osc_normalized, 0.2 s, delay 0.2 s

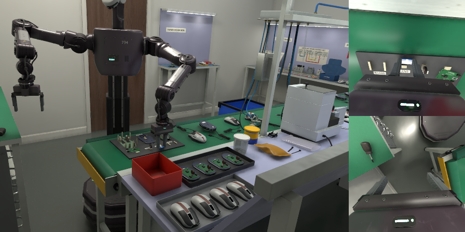R 373 -456 192, 0 0 -100, 0 100 0, 110. L 526 200 30, 0 0 -100, 35 -94 0, 29. Base. Camera 1830 -71 642, -92 23 -32, 23 97 6

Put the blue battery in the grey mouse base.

[0.000, 0.000, 0.000, 0.000, 0.000, 0.000, -1.00, -0.170, -0.079, 0.031, 0.000, 0.000, 0.000, 0.99, 0.000, 0.000, 0.000]
